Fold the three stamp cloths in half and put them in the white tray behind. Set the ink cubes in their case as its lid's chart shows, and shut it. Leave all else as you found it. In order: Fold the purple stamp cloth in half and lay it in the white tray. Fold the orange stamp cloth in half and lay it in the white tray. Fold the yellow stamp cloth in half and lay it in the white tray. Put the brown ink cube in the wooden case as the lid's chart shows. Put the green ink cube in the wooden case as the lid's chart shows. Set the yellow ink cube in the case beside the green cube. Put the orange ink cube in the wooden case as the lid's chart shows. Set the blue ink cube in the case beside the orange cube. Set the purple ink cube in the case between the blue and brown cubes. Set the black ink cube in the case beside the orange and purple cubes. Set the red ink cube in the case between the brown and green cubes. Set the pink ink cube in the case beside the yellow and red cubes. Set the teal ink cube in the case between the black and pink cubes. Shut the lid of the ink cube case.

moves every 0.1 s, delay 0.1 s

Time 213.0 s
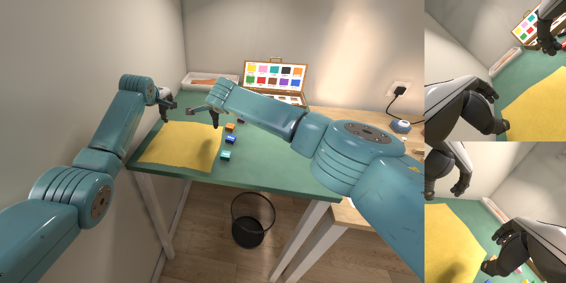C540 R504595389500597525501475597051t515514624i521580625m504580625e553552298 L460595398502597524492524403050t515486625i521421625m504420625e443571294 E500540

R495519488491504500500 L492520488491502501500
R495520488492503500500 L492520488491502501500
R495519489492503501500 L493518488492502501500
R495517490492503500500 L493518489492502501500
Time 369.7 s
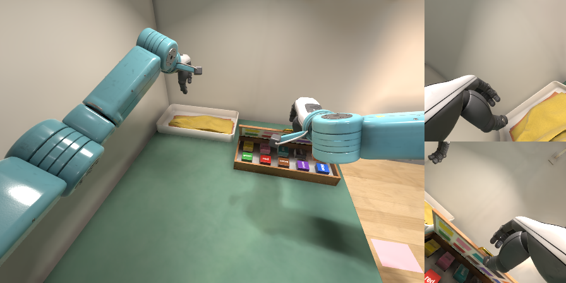C540 R557578352512585551519448583030t515524625i521569625m504570625e611530279 L480567399504594533490533406033t515477624i521429625m504429625e443553299 E500540

R496519484504500499500
R497520486504500500500e497511504
R497520488504500500500e496509505
R497519489503500499500e496512505
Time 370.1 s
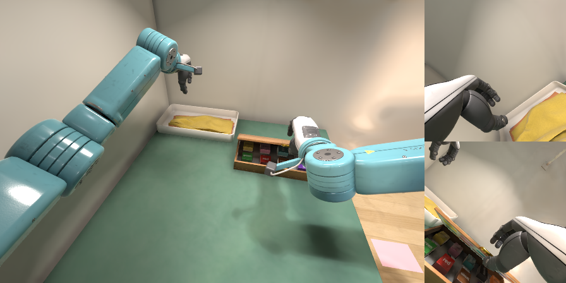C540 R555585346513581557518441579031t515524625i521569625m504570625e611536280 L480568399504594533490533406033t515477624i521429625m504429625e443553299 E500540

R498519491503500499500e495514505
R498518493502500499500
R499516495502500499500
R499515496502500499500
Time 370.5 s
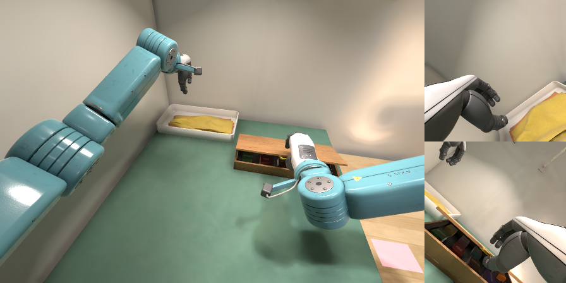C540 R554593342514578561518438576031t515524625i521569625m504570625e609541283 L480568399504594533490533406033t515477624i521429625m504429625e443553299 E500540

R499514496502500500500
R499513497502500500500
R500511498502500500500
R500510499t500500499
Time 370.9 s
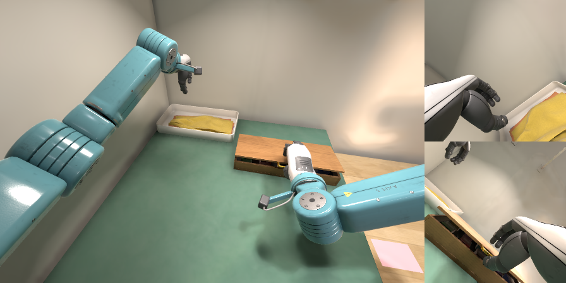C540 R554599341515576563517435574031t515524625i521569625m504570625e607546284 L480568399504594533490533406033t515477624i521429625m504429625e443553299 E500540

R500508499501500499500e500511499
R500507499e501512498
R500506499501500500500t500501500
R500504500
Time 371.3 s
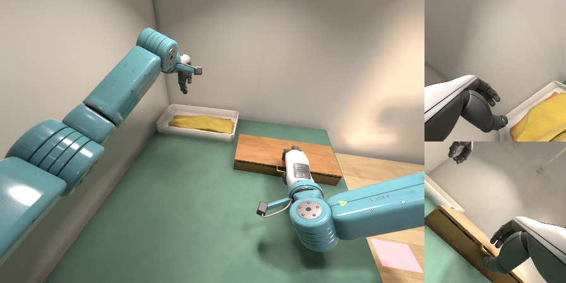C540 R554603340515575564517434573032t515522624i521569625m504570625e607550283 L480568399504594533490533406033t515477624i521429625m504429625e443553299 E500540

R500504500
R500503500
hold
hold
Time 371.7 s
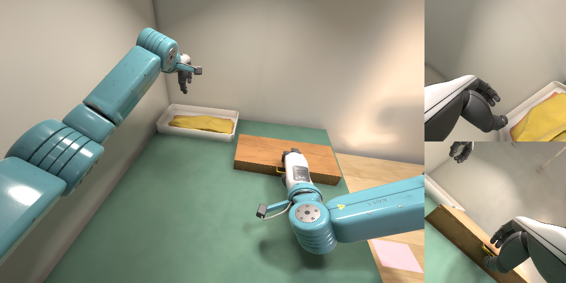C540 R554604340515575565517433573030t515524624i521569625m504570625e607552283 L480567399504594533490533406033t515477624i521429625m504429625e443553299 E500540

hold
R499500498 Lt500505500i500495500m500495500
R498500495 Lt500511500i500489500m500489500
R497500490 Lt500516500i500485500m500485500
R497499485e502506497 Lt500515500i500485500m500485500
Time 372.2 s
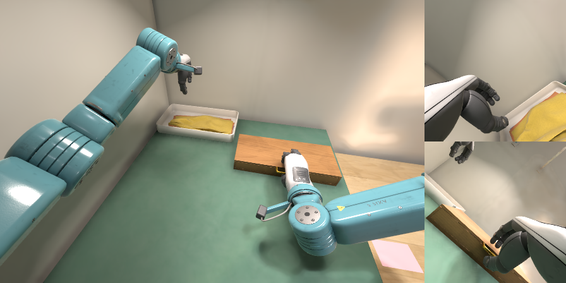C540 R554604339515575565517433573030t515525624i521569625m504570625e607552283 L480567399504594533490533406038t515480624i521426626m504426625e443553299 E500540

R496496483497498500500e508506493 Lt500510500
R496492483493497501500t500496500i500504500m500503500
R495488489491495502500t500491500i500509500m500509500
R495484495490493502500t500486500i500514500m500514500
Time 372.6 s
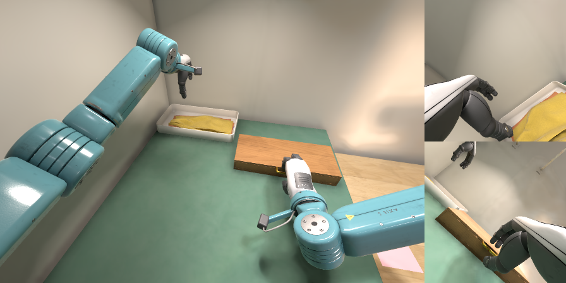C540 R552603332513578562515437576031t515524624i521570625m504570625e609553281 L480568399504594533490533406072t515496624i522410626m504410625e443553299 E500540

R494484498489493501500t500483500i500516500m500516500
R494483499490493501500t500486500i500513500m500512500
R493483500490492501500m500507500
R493482500489492501500
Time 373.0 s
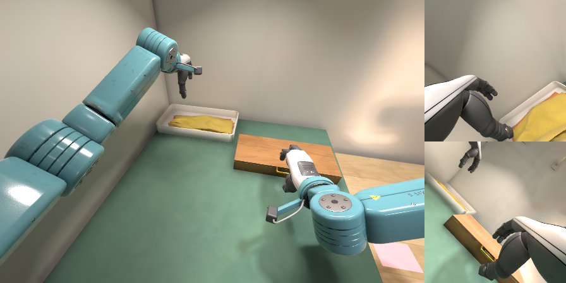C540 R549596330506586550508449586067t515506624i521588625m504588626e614546278 L480567399504594533490533406073t515497624i522409626m504409625e443553299 E500540

R493482500489493501500e505477494
R492482501490493500500
R491481502490493500500
R490481502490493500500
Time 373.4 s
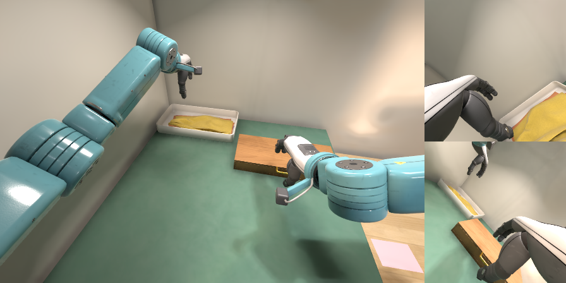C540 R546589330500593537499463593073t515503624i521591625m504590626e616537275 L480567399504594533490533406073t515497624i522409626m504409625e443553299 E500540

R491483502490493499500
R492485502491494499500
R493487502493495500500
R494490502495496500500
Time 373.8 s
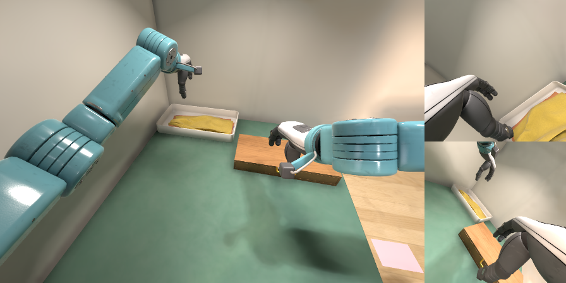C540 R542582330498597523489477597073t515503624i521591625m504590626e616530275 L480567399504594533490533406073t515497624i522409626m504409625e443553299 E500540

R496493502497497500500
R498496501498499499500
hold
R500499500500500500500
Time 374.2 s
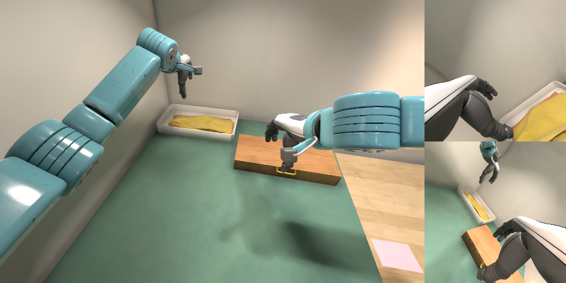C540 R540579331498598517485482597073t515503624i521591625m504590626e615527275 L480567399504594533490533406073t515497624i522409626m504409625e443553299 E500540

R500500500
hold
hold
hold
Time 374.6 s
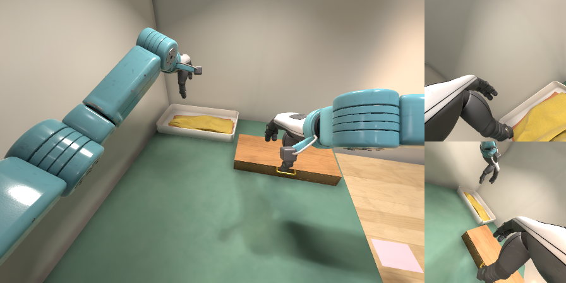C540 R540578331497598517485482597073t515503624i521591625m504590626e614527275 L480567399504594533490533406073t515497624i522409626m504409625e443553299 E500540

hold
hold
hold
hold
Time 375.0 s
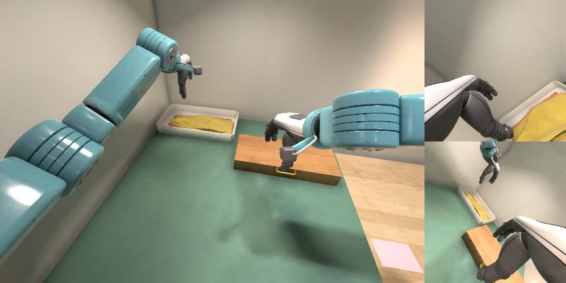C540 R540578331497598517485482597073t515503624i521591625m504590626e614527275 L480567399504594533490533406073t515497624i522409626m504409625e443553299 E500540

hold
hold
hold
hold
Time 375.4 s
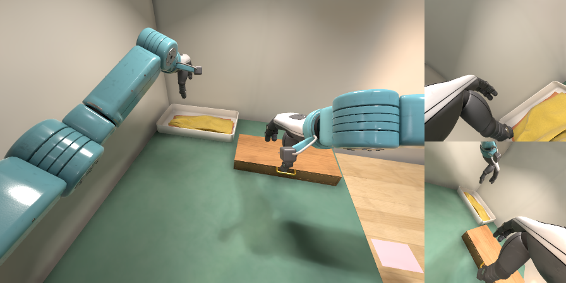C540 R540578331498598517485482597073t515503624i521591625m504590626e614527275 L480567399504594533490533406073t515497624i522409626m504409625e443553299 E500540

done
